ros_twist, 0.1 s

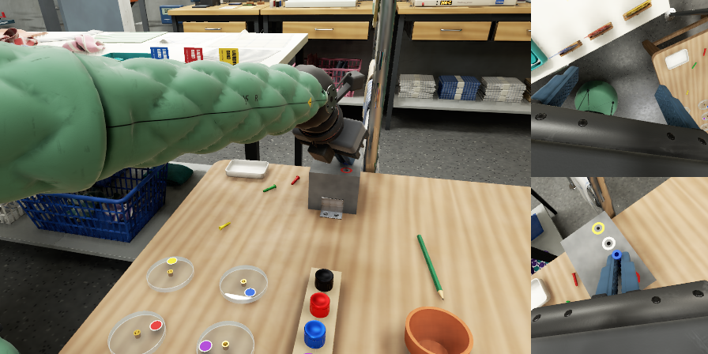R 929 -569 96, 67 18 -72, 26 -97 0, 7. L 865 -96 355, 0 0 -100, 0 -100 0, 110. Camera 444 -994 407, 51 71 -49, 81 -59 -3

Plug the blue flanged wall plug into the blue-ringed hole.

right_twist: {linear: {x: 0.000, y: 0.002, z: 0.007}, angular: {x: 0.00, y: 0.00, z: 0.00}}
right_gripper: {position: 0.023}
left_twist: {linear: {x: 0.000, y: -0.001, z: 0.000}, angular: {x: 0.00, y: 0.00, z: 0.00}}
left_gripper: {position: 0.110}
